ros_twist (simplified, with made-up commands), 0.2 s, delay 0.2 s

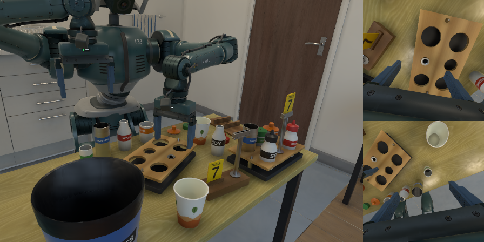R 374 -184 968, 0 0 -100, 0 -100 0, 110. L 480 22 827, 1 0 -100, -86 -51 0, 97. Base. Camera 1054 -315 1155, -78 49 -37, 52 86 5

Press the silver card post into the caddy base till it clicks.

right_twist: {linear: {x: 0.000, y: 0.000, z: 0.000}, angular: {x: 0.00, y: 0.00, z: 0.00}}
right_gripper: {position: 0.110}
left_twist: {linear: {x: 0.128, y: 0.131, z: 0.165}, angular: {x: 0.01, y: 0.00, z: -0.49}}
left_gripper: {position: 0.044}
cmd_vel: {linear: {x: 0.000, y: 0.000}, angular: {z: 0.00}}
